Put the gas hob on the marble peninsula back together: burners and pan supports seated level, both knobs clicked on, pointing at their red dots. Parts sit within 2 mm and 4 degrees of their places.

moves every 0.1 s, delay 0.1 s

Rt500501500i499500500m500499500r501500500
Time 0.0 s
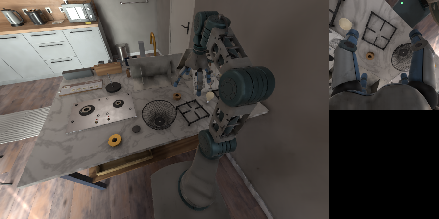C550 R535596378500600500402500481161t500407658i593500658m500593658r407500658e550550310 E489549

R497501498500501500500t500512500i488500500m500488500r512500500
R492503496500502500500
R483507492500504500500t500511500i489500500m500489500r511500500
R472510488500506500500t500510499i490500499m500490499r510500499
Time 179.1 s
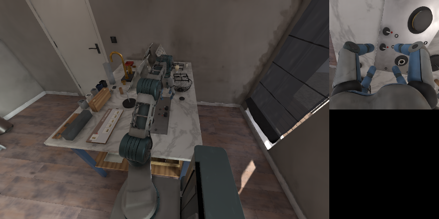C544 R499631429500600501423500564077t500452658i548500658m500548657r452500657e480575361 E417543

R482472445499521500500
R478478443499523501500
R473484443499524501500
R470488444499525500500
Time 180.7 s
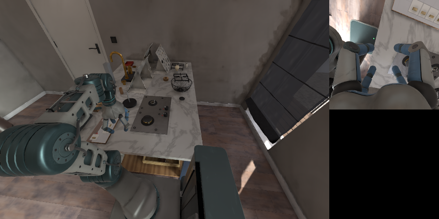C544 R433625347500600501559499581077t500452658i548500658m500548657r452500657e438554277 E417543

R452508459500525500500
R453508461500525501500
R456507463500523501500
R461507467499521501500
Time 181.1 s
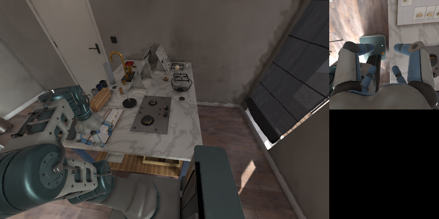C544 R412628329501600501585499553077t500452658i548500658m500548657r452500657e439555264 E417543

R467506473499518501500
R474507478500514501500
R483512486500509501500
R491517492500505501500
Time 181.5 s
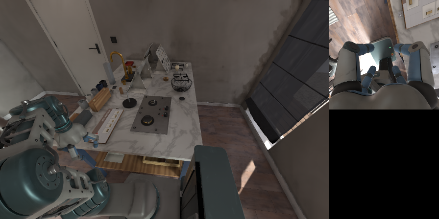C543 R399632318501600500596499530077t500452658i548500658m500548657r452500657e439553260 E417543

R496516497
R499511499
R500505500
hold
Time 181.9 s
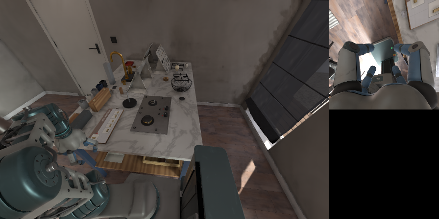C544 R398637316500600500596500528077t500452658i548500658m500548657r452500657e439553260 E417543

hold
hold
B501500500
B505500500
B511500500
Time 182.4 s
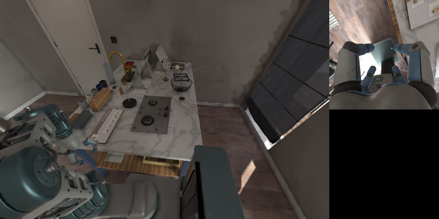C544 R398637317500600500596500528077t500452658i548500658m500548657r452500657e438553260 E417543

B516500500
B522500500
B527500500
B532500500
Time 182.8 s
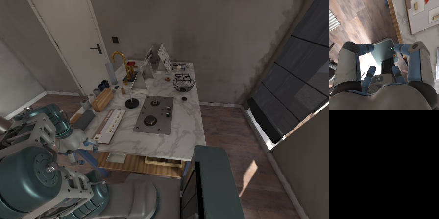C544 R397637317500600500596500528077t500452658i548500658m500548657r452500657e437553260 E417543

B537500500
B542500500
B546500501
B550500501
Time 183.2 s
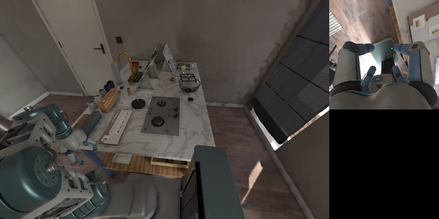C544 R398637317500600500596500528077t500452658i548500658m500548657r452500657e439553260 E417543

B554500501
B558500500
B561500500
B564500501
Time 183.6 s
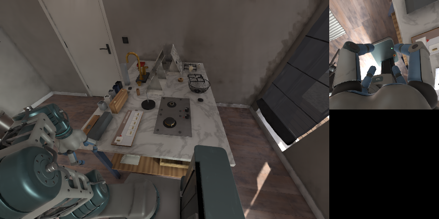C544 R398637317500600500596500528077t500452658i548500658m500548657r452500657e439553260 E417543

B566500501
B568500501
B570500501
B571500501
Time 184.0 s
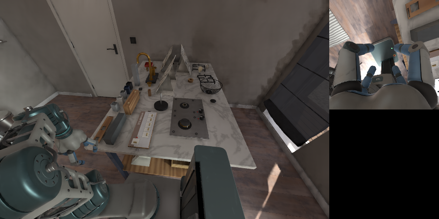C544 R398637317500600500596500528077t500452658i548500658m500548657r452500657e435553261 E417543

B571500500
B571500500
B571500501
B571500501
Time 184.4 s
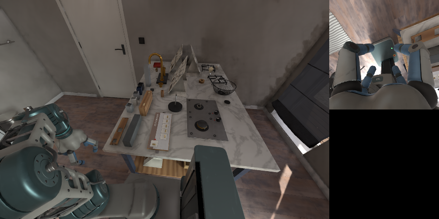C544 R398637317500600500596500528077t500452658i548500658m500548657r452500657e435553261 E417543

B570500501
B568500500
B566500500
B564500501
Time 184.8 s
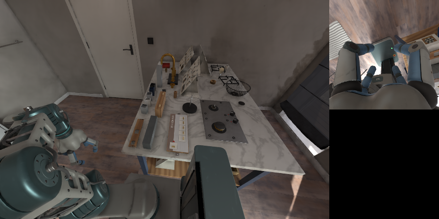C544 R398637317500600500596500528077t500452658i548500658m500548657r452500657e435553261 E417543

B561500501
B558500501
B555500500
B551500500
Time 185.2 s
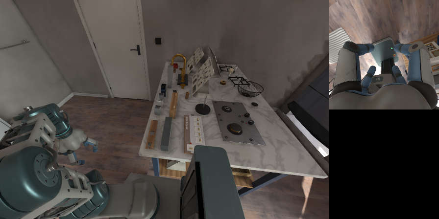C544 R398637317500600500596500528077t500452658i548500658m500548657r452500657e439553260 E417543

B547500500
B542500501
B537500501
B533500500
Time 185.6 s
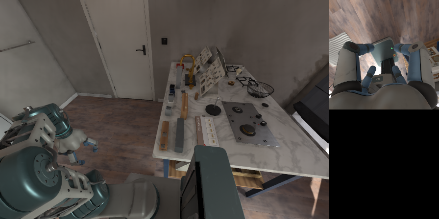C544 R398638317500600500596500528077t500452658i548500658m500548657r452500657e439553260 E417543

B528500500
B522500500
B517500500
B512500500
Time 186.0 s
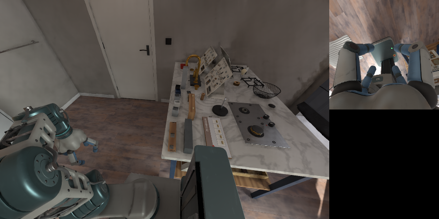C544 R398637317500600500596500528077t500452658i548500658m500548657r452500657e438553260 E417543

B506500500
hold
hold
hold
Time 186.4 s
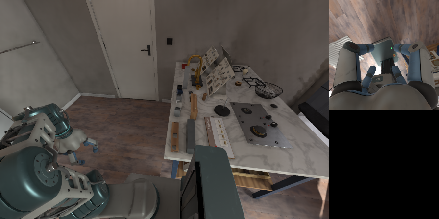C544 R398637317500600500596500528077t500452658i548500658m500548657r452500657e439553260 E417543

hold
B501500498
B503500494
B505500487
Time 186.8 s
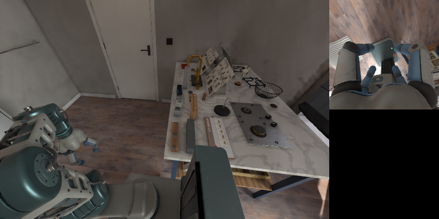C544 R398637317500600500596500528077t500452658i548500658m500548657r452500657e439553260 E417543

B508500480
B511500473
B514500467
R500500501 B517499461
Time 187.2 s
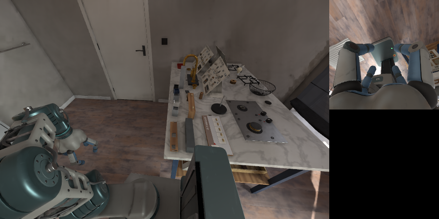C544 R398637317500600500596500528077t500452658i548500658m500548657r452500657e439553260 E417543

B519499455
B521499450
B523499446
B526499440
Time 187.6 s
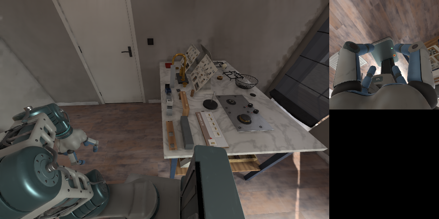C544 R398637317500600500596500528077t500452658i548500658m500548657r452500657e439553260 E417543

B528498436
B529498431
B530498429
B532498427
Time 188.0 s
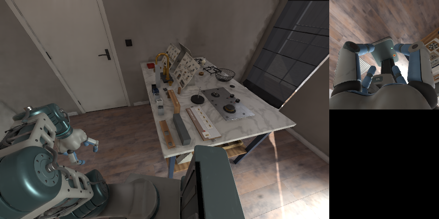C544 R398637317500600500596500528077t500452658i548500658m500548657r452500657e439553260 E417543

R500500501 B533497424
B534497421
B534497421
B534497421
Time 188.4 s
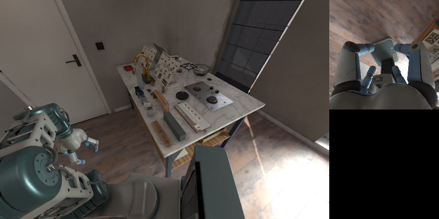C544 R398637317500600500596500528077t500452658i548500658m500548657r452500657e439553261 E417543

B535497419
B535497420
B535497421
B534497422
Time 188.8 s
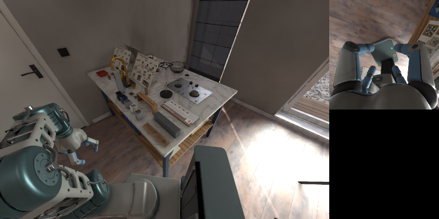C544 R398637317500600500596500528077t500452658i548500658m500548657r452500657e437553262 E417543

B533497423
B532497426
B530497430
B529497434
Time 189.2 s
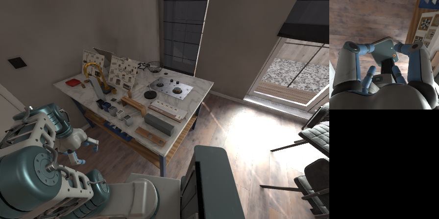C544 R398637317500600500596500528077t500452658i548500658m500548657r452500657e437553262 E417543

B528498438
B526498442
B523498445
B521498449
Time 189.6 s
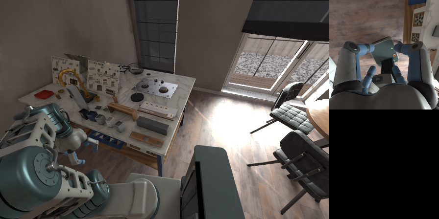C544 R398637317500600500596500528077t500452658i548500658m500548657r452500657e439553261 E417543

B519498455
R500500499 B517498461
B514499468
B511499474
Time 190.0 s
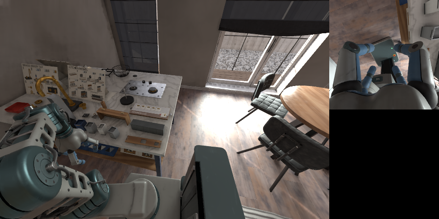C544 R398637317500600500596500528077t500452658i548500658m500548657r452500657e438553261 E417543

B509499479
R500500500 B506499484
R499500499 B503499491
hold
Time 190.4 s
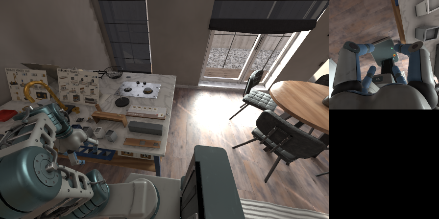C544 R398638317500600500596500528077t500452658i548500658m500548657r452500657e439553260 E417543

hold
hold
B500500500
B502500500
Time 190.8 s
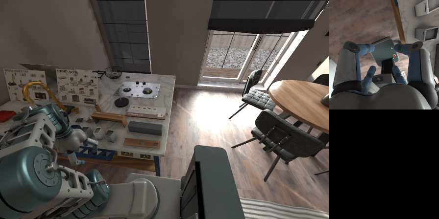C544 R398637316500600500596500528077t500452658i548500658m500548657r452500657e439553260 E417543

B507500500
B513500501
B518500503
B523500504
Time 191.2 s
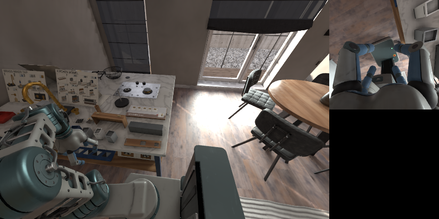C544 R398637316500600500596500528077t500452658i548500658m500548657r452500657e438553260 E417543

B528500505
B533501506
B538501506
B543501504
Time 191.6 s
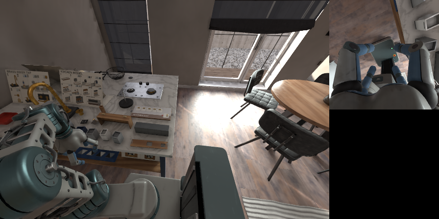C544 R398637316500600500596500528077t500452658i548500658m500548657r452500657e439553260 E417543

B547501503
B551501502
B554501501
B558501501
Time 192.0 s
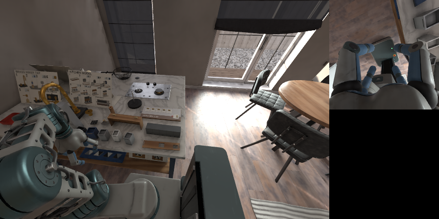C544 R397637316500600500596500528077t500452658i548500658m500548657r452500657e439553260 E417543

B561501500
B564501499
B566501498
B568501498
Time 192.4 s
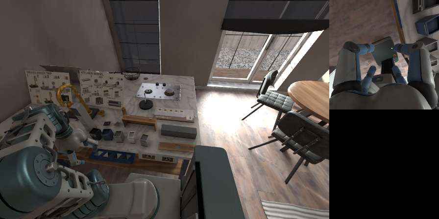C544 R397637316500600500596500528077t500452658i548500658m500548657r452500657e435553261 E417543

B569501497
B571500496
B572500496
B572500498
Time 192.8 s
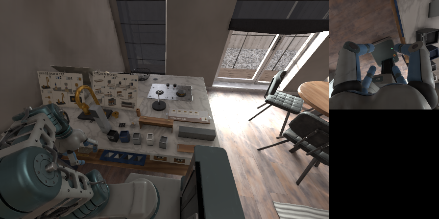C544 R397637316500600500596500528077t500452658i548500658m500548657r452500657e435553261 E417543

B571500499
B571500498
B571500498
B569500498
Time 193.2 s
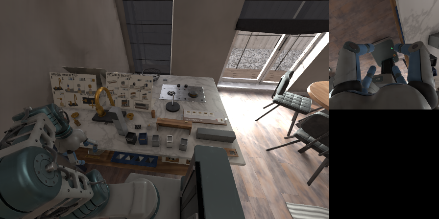C544 R398637316500600500596500528077t500452658i548500658m500548657r452500657e439553260 E417543

B567500498
B565500499
B563500499
B560500499
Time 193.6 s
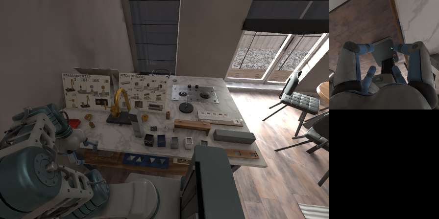C544 R398637316500600500596500528077t500452658i548500658m500548657r452500657e439553260 E417543

B557500499
B554500499
B550500499
B545500499
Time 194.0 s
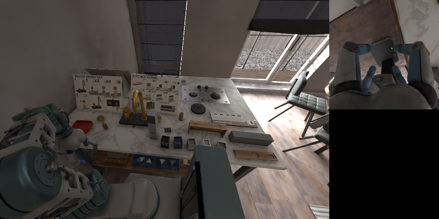C544 R398637316500600500596500528077t500452658i548500658m500548657r452500657e439553260 E417543

B541500499
B537500499
B532500499
B527500499
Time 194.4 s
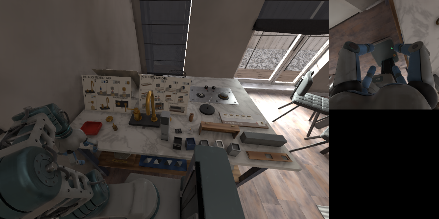C544 R398637316500600500596500528077t500452658i548500658m500548657r452500657e438553260 E417543

B522500500
B516500500
B511500500
B506500500
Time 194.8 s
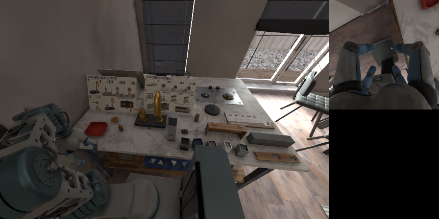C544 R398638316500600500596500528077t500452658i548500658m500548657r452500657e439553260 E417543

hold
hold
hold
hold
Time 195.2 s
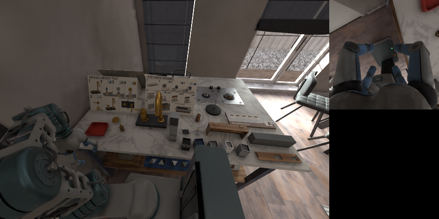C544 R398637316500600500596500528077t500452658i548500658m500548657r452500657e439553260 E417543

R500501506
R500502513
R500504526
R501506537
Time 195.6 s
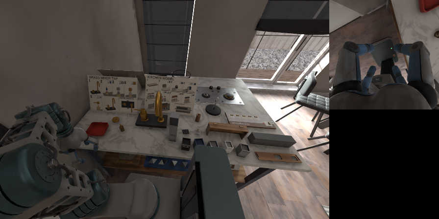C544 R397638320500600500596500528077t500452658i548500658m500548657r452500657e436553265 E417543

R501508549
R501509557
R501510561
R501510562
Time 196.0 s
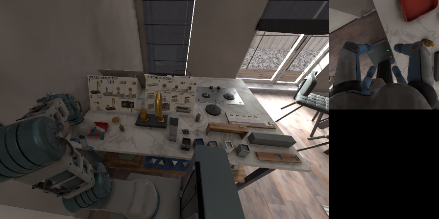C544 R398641339500600500596500528077t500452658i548500658m500548657r452500657e431552280 E417543

R501509562
R502509562
R502510562501501501500
R501510562
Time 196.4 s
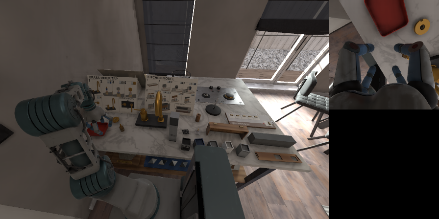C544 R398645366501600500596500528077t500452658i548500658m500548657r452500657e425555304 E417543

R500509559
R501509554
R501508546
R500507537
